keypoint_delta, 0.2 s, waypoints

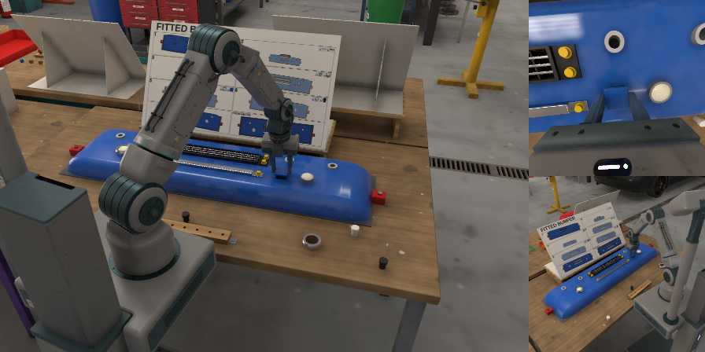R 58 795 1177, 7 100 4, 96 -6 -26, 43. Base. Camera 890, 0 57 82, 100 0 0

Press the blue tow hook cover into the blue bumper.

R498503499510500498491501503 B500500500
